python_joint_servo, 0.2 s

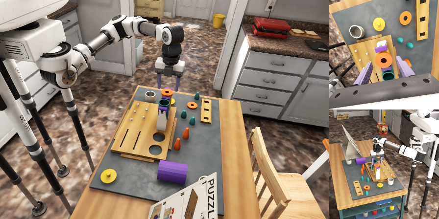R joints -69 105 73 109 70 100 47, 672 88 187, 0 -1 -100, 100 -1 0, 66. Torso joints 651. Base. Camera 748 -619 672, -9 75 -66, 98 17 7
arm.servo_j([-1.203, 1.834, 1.282, 1.901, 1.220, 1.743, 0.816])
arm.gripper.move(0.066)
torso.move(0.651)
base.move(0.000, 0.000, 0.000)

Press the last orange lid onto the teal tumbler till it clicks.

arm.servo_j([-1.172, 1.826, 1.289, 1.781, 1.250, 1.778, 1.049])
